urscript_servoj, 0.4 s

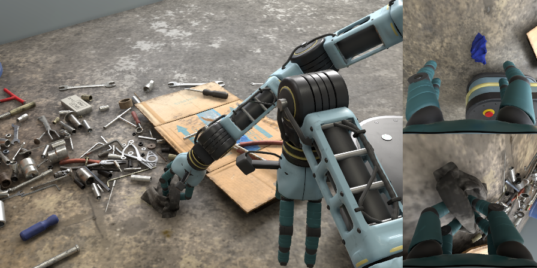R joints 51 18 -80 59 22 -54 74, 630 -149 36, 57 -13 -81, 79 -18 59, 1, tips 18 -18 129, 19 -1 130, -19 7 133, -19 -8 133. L joints 51 53 -42 131 81 -115 157, 360 200 306, 0 0 -100, 0 -100 0, 112, tips 19 66 131, 19 -66 131, -19 -66 131, -19 66 131. Torso joints 10. Camera 441 682 813, 10 -81 -58, -99 -11 -2
servoj([0.8976, 0.3175, -1.3900, 1.0342, 0.3821, -0.9427, 1.2928]) # right
rq_move(253) # right
set_thumb([0.018, -0.018, 0.129]) # right
set_index([0.019, -0.001, 0.130]) # right
set_middle([-0.019, 0.007, 0.133]) # right
set_ring([-0.019, -0.008, 0.133]) # right
servoj([0.8893, 0.9226, -0.7400, 2.2870, 1.4223, -2.0128, 2.7353]) # left
rq_move(0) # left
set_thumb([0.019, 0.066, 0.131]) # left
set_index([0.019, -0.066, 0.131]) # left
set_middle([-0.019, -0.066, 0.131]) # left
set_ring([-0.019, 0.066, 0.131]) # left
set_torso([0.010])

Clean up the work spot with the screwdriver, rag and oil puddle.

servoj([0.8737, 0.2869, -1.3933, 0.9612, 0.3611, -0.8894, 1.2985]) # right
rq_move(255) # right
set_thumb([0.019, 0.001, 0.120]) # right
set_index([0.019, -0.030, 0.107]) # right
set_middle([-0.019, -0.029, 0.106]) # right
set_ring([-0.019, 0.029, 0.106]) # right
servoj([0.8891, 0.9207, -0.7420, 2.2843, 1.4207, -2.0125, 2.7338]) # left
